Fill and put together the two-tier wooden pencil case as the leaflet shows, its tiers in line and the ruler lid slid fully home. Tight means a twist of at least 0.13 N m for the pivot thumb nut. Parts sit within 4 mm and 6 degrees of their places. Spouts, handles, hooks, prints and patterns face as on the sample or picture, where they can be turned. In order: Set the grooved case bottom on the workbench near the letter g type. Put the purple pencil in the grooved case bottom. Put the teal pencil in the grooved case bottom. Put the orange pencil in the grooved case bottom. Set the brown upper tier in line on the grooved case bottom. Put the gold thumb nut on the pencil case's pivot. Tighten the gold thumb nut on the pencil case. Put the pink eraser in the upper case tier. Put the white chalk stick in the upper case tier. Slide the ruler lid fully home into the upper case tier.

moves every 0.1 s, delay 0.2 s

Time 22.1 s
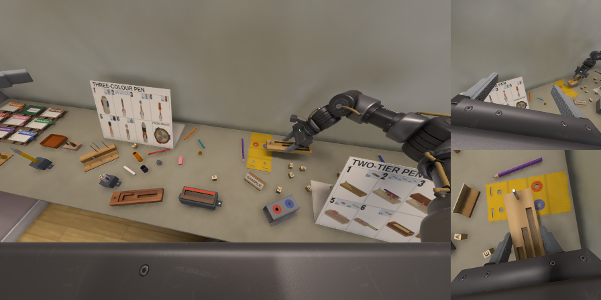C554 R570644360457590505510500599055e628567304 L398530326551525582578525443110e344535212 E500554

R441499489499494500500
R441500489500494500500
R441500488500494501500
R442500488500494501500
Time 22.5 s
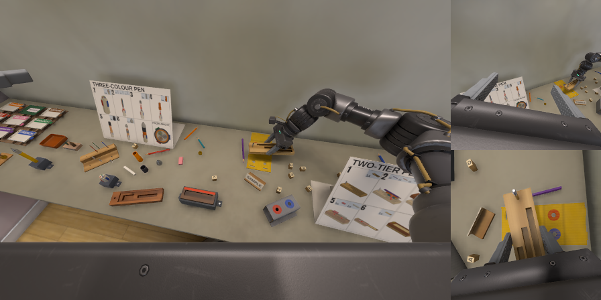C554 R544643355457590500501500600055e614570313 L398530326551525582578525443110e345535212 E500554

R442499489500494500500
R442499489500494500500
R441499489500494500500
R443500489500495501500
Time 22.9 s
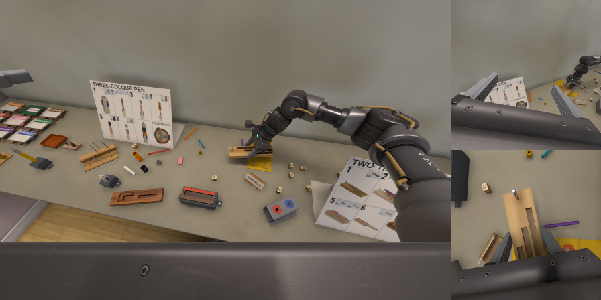C554 R523643351457590497494501600055e603572319 L398530326551525582578525443110e345535212 E500554

R442500489501495501500
R445501489501495501500
R448503490500495500500
R460511492500496500500
